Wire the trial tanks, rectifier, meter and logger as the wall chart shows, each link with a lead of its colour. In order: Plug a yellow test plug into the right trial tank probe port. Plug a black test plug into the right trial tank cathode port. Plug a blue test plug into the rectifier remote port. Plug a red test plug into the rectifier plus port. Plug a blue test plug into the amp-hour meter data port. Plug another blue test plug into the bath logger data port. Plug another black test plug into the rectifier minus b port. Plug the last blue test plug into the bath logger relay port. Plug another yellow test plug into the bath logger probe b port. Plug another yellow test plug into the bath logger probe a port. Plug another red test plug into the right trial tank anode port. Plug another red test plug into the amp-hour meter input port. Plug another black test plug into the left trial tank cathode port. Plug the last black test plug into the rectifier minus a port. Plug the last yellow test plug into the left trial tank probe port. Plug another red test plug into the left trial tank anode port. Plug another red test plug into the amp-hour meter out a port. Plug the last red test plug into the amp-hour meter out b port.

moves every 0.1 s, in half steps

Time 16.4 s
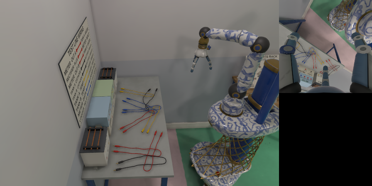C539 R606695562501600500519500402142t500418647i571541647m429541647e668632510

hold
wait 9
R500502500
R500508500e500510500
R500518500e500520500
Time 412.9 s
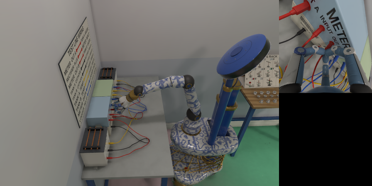C539 R450753517428569505471464589001t500491633i505503630m491505633e575699520

R484502501
hold
hold
R494502500t500510493i491495493m513492489
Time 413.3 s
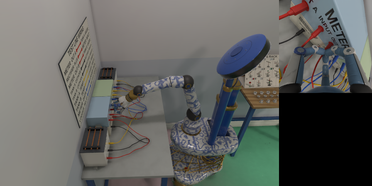C539 R449753517428569504471464589001t500491633i505503630m491505633e575699520

R498502501t500503496i499499498m506496494
Rt500494499i508504501m496502498
R502500499t500498500i505503503m498500500
R516490499t500492501i509506503m493504501
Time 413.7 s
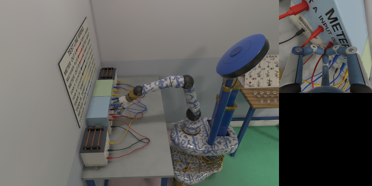C539 R450753517427569505471464589008t500487632i510505631m490506632e575699520

R535474499t500493501i510506503m493504502
R560456498t500494500i507504501
R580444493i503502500m497502500
R591444482
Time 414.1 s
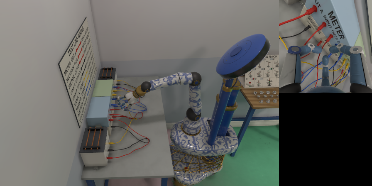C539 R462744517427568504471464589023t500481633i517510633m483510633e588696524

R595452468501500496500t500498500i501501500m498501500
R593464449500500487500t500493500i506503500m494504500
R589474436499502484500t500488500i511506500m489506500
R584482429498502482500t500486505i514508507m486508507
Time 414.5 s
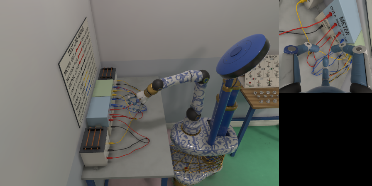C539 R485735505432573505469466589040t500471633i524514633m476514633e603695529

R583484425499500477500t500488507i511506507
R583486423499500477500
R581486426497500478500
R574488435498500480500t500498501
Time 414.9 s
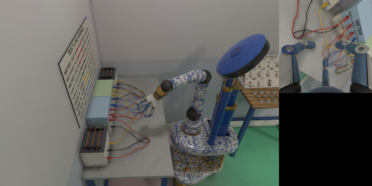C539 R501733490442582504465471589059t500462640i532519640m468519640e606695529

R560492443499500484500t500499501
R542494459498500488500t500500499
R526496475499500492500t500501499
R513498488
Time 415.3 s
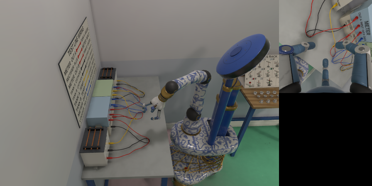C539 R512731481450586504463474589059t500462639i533519640m468519640e605695528

hold
hold
hold
hold
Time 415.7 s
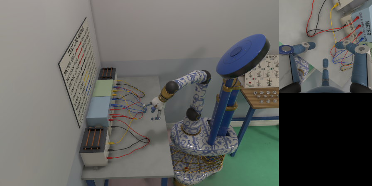C539 R512731481450587504463475589059t500462639i533519640m468519640e605695528

hold
hold
hold
hold
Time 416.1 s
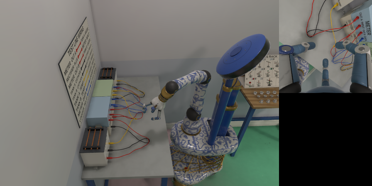C539 R512731481450587504463475589059t500462639i533519640m468519640e605695528

done
